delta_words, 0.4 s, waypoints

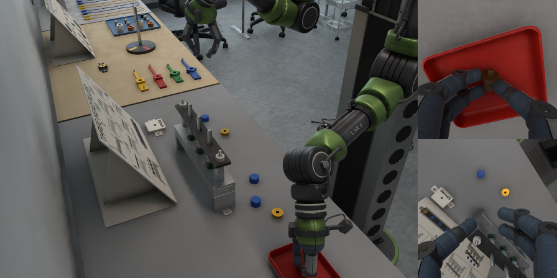R -39 468 1077, 0 100 0, 98 0 -21, 26, tips 0 -22 146, 12 21 147, -12 20 146. L 173 723 510, 0 100 0, 1 0 -100, 10, tips 0 14 146, 12 -15 147, -12 -10 147. Base. Camera 1549, -3 59 80, 100 5 0

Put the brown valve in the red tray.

R right 0 tipaway 0 open 1t500500500i500500500m500500500 L down 5 tipaway 0 close 10t500495498i500504498m500503499 B500500500
